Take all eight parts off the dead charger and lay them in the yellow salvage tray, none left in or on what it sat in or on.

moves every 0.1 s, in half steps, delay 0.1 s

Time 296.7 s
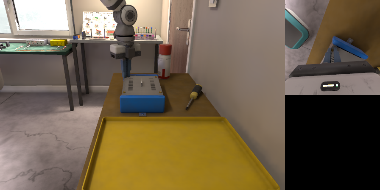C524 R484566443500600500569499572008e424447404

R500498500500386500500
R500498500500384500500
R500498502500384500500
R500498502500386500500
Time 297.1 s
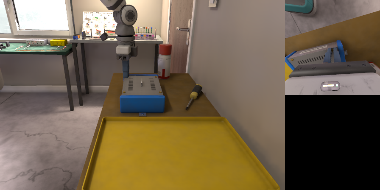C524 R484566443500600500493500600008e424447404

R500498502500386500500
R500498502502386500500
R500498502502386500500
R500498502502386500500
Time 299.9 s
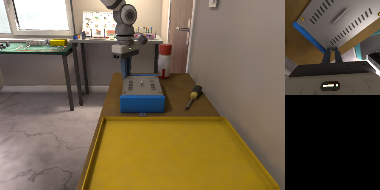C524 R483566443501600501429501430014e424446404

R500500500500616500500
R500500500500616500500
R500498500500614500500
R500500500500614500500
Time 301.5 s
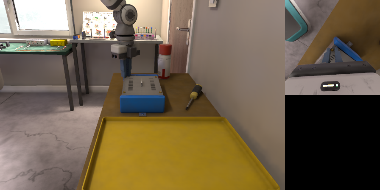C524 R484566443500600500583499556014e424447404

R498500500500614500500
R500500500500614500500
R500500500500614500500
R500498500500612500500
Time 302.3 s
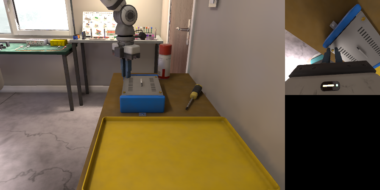C524 R484566443500600501571500430014e424447404

hold
R500500500500500500486
hold
hold
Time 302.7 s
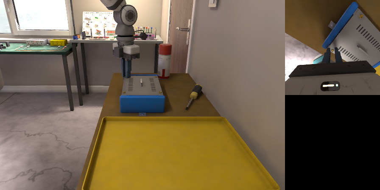C524 R484566443500600501569500428010e424447404

hold
hold
hold
R498500500500476500500
R498500500500456500500
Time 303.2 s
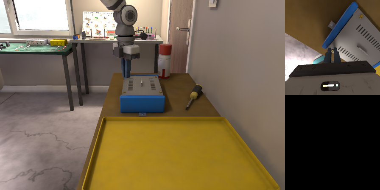C524 R484566443500600501570500429007e424447404

R498500500500466500500
hold
R500500500500498500500
hold
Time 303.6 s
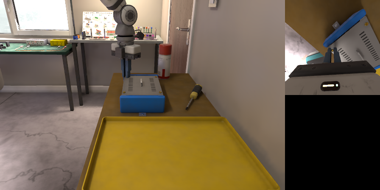C524 R484566443500600500583500444007e424447404

R500500500500498500500
R500500500500484500500
R500500500500462500500
R500500500500430500500
R500500500500404500500
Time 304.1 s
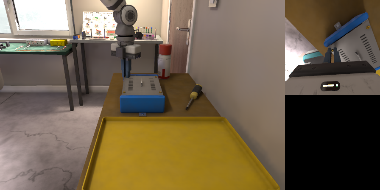C524 R484566443500600500592500461007e424447404

R500500500500390500500
R500500500500386500500
R500500500500386500500
R500500500500386500500
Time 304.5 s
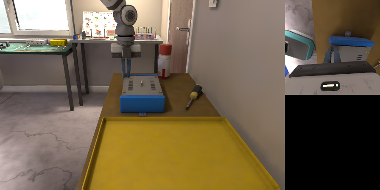C524 R484566443500600500596500529007e424447404

R500500500500386500500
R500500500502386500500
R500500500502384500500
R500500500500384500500
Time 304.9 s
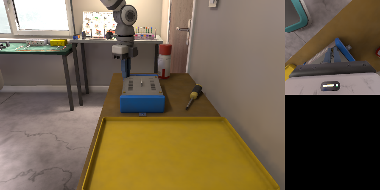C524 R483566443500600500534499594007e424447404

R500500500500386500500
R500500502500386500500
R500500502500386500500
R500500502500386500500
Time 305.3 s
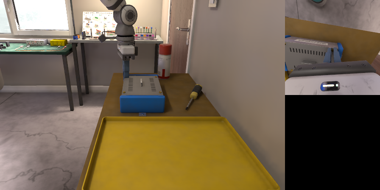C524 R483566443500600500453500588007e424447404

R500500502502386500500
R500500502502386500500
R500500502502386500500
R500500502500386500500
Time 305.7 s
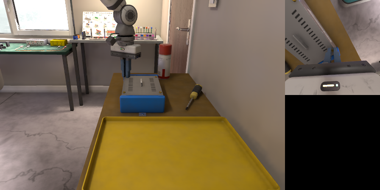C524 R484566442500600500406500535007e424447404

R500500502500386498500
R500500502502386498500
R500500502502386500500
R500500502502386500500
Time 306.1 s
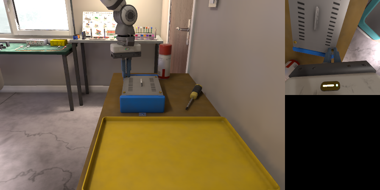C524 R484566443501600500416501446007e424447404

R498500502500384500500
R498500502500384500500
R498500502500386500500
R498500502502392500500
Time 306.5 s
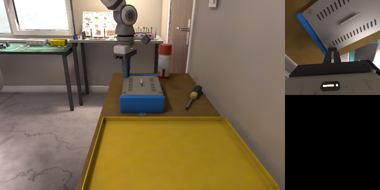C524 R484566443501600500484500401007e424447404

R498500502502414500500
R498500500500444500510
R498500500500472500506
hold
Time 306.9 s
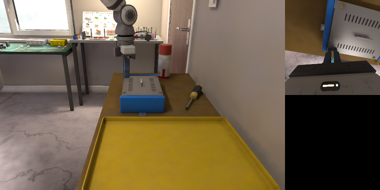C524 R484566443501600500538500407007e424447404

hold
R500498500500506500500
R500498500500530500500
R500498500500558500500
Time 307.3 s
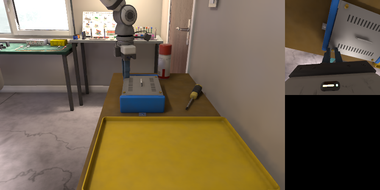C524 R483566443501600500536500407013e424447404

R500498500500586500500
R500498500500604500500
R500500500500612500500
R500500500500614500500
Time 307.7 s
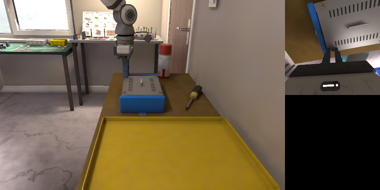C524 R483566443501600500472500404013e424447404

R500500500500614500500
R500500500500614500500
R500500500500614500500
R500500500500614500500
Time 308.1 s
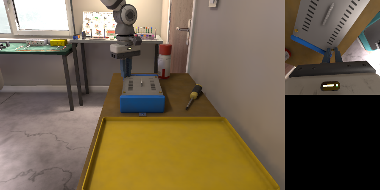C524 R484566443501600500415501447013e424447404

R500498500500614500500
R500498500500614500500
R500500500500614500500
R500500500500614500500
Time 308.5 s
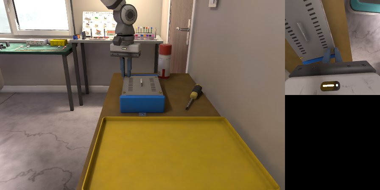C524 R484566443501600500407501536013e424447404

R500500500500614500500
R498500500500614500500
R498500500500614500500
R500500500500614500500
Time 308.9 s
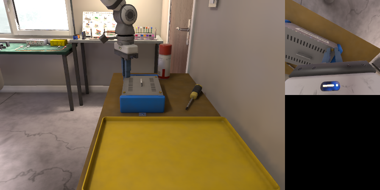C524 R483566443501600500464500593013e424447404

R500498500502616500500
R500500500502616500500
R500500500500614502500
R500500500500614502500
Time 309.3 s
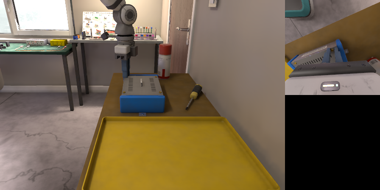C524 R484566443501600501535499594013e424446404

R500500500500614500500
R500498498500614500500
R500498500500614500500
R500500500500614500500
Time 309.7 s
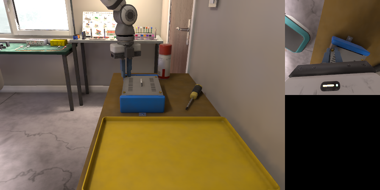C524 R484566443500600501596500527013e424447404

R500500500500614500500
R500500500500612500500
R500500500500596500500
R498502500500576500500
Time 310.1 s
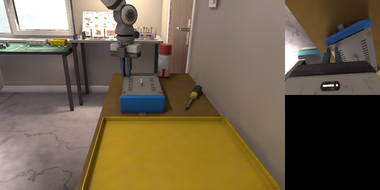C524 R484566443501600501590500457013e424447404

R498502500500544500500
R500500500500516500500
hold
R500500500500500500487
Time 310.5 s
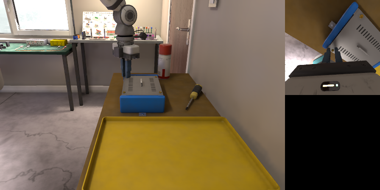C524 R484566443501600501569500428013e424447404

hold
hold
hold
hold
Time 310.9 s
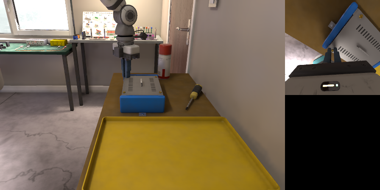C524 R484566443501600501569500428008e424447404

hold
R498498500500470500500
R498498500500440500500
R498498500500412500500
R500498500500396500500
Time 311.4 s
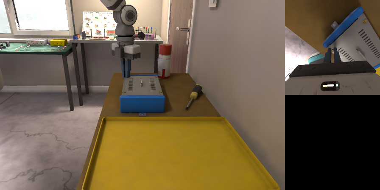C524 R484566443501600501587500450008e424447404

R500498500500388500500
R500498500500386500500
R500498500500386500500
R500498500500386500500
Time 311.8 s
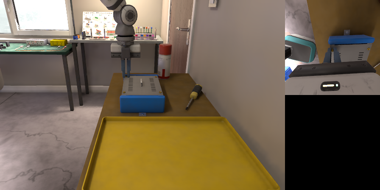C524 R484566443500600501596500529008e424447404

R500498500500386500500
R500498500500386498500
R500498500500386498500
R500498500500384500500
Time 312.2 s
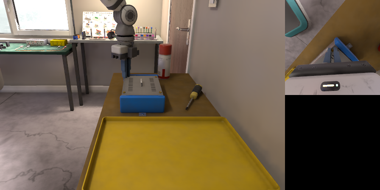C524 R483566443500600500553500585008e424447404

R500498500500384500500
R500498502500386500500
R500498502500386500500
R500498502500386500500
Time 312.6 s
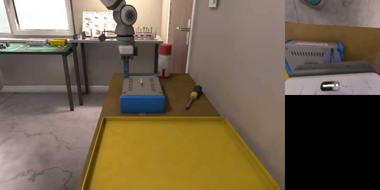C524 R483566443500600500463500593008e424447404

R500498502500386500500
R500498502500386500500
R500498502502386500500
R500496502502386500500
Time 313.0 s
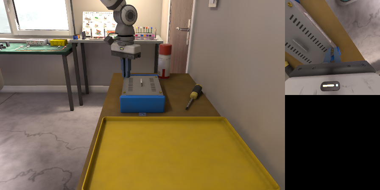C524 R484566442500600500406500535008e424447404

R500496502502386500500
R500496502502386500500
R500496502500386500500
R500496502500386500500
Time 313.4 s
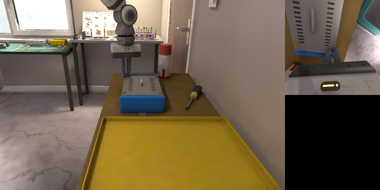C524 R484566442500600500411500455008e424447404

R498494502502386500500
R498494502502386500500
R498494502502386500500
R498494502502388500500
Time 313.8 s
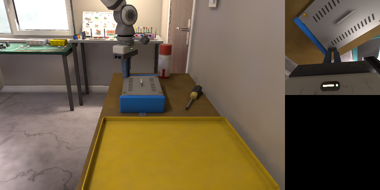C524 R484566443500600500463500407008e424447404

R498492502502402500500
R498492500500424500500
R498492500500456500500
hold
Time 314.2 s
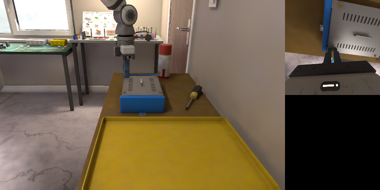C524 R484566443500600500532500405008e424447404

hold
hold
R498498500500500500500
hold
hold
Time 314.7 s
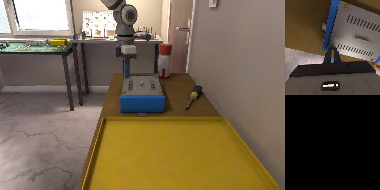C524 R484566443500600500539500408008e424447404

hold
R500500500
hold
hold
hold
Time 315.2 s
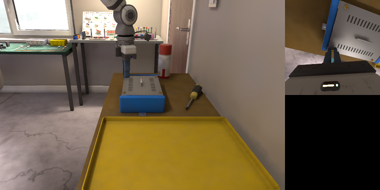C524 R484566443500600500539500408008e424447404

R500500500500500500510
R500500500500500500506
hold
hold
R498498502500506500500
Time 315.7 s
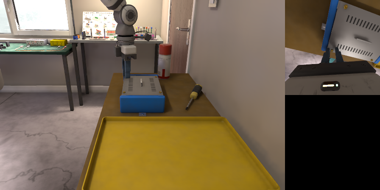C524 R484566443501600500539500408014e424447404

R498496500500532500500
R498494500502560500500
R500496500500588500500
R500498500500606500500
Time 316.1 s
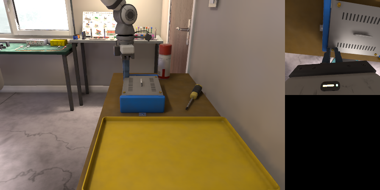C524 R483566443501600501510501400014e424446404

R500500500500612500500
R500500500500614500500
R500500498500614500500
R500500500500614500500
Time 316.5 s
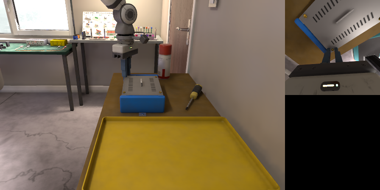C524 R484565443501600501443501418014e424446404

R500500500500614500500
R498500500500614502500
R498500500500614502500
R500500500500614500500
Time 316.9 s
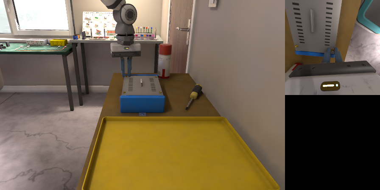C524 R483566443500600501400500497014e424446404

R500500500500614500500
R500500500500616500500
R500500500500616500500
R500500500500614500500
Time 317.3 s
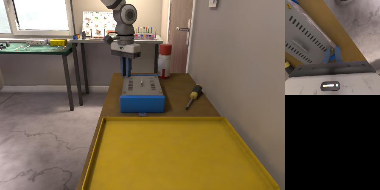C524 R484566443501600501424500565014e424446404

R500500500500614502500
R500500500500614502500
R500500500500614500500
R500500500500614500500
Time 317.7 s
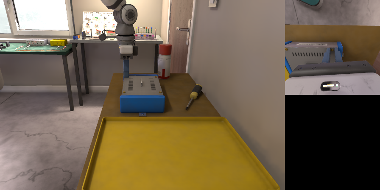C524 R484566443500600500507500600014e424447404

R500500500500614500500
R500500500500614500500
R500500500500614500500
R500500500500614500500
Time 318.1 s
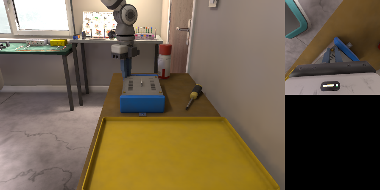C524 R484566443500600501578499562014e424447404

R500500500500614500500
R500500500500614500500
R498500500500614500500
R500500500500610500500
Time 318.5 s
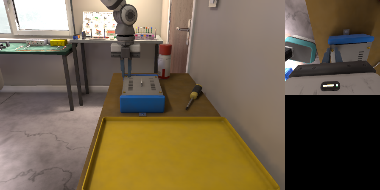C524 R484566443501600501599500484014e424447404

R500500500500596500500
R500500500500574500500
R500500500500540500500
R500498500500514500500
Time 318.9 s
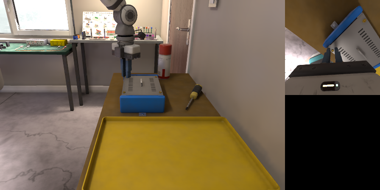C524 R484566443501600501574500432014e424447404

hold
R498500500500500500486
hold
R500500500
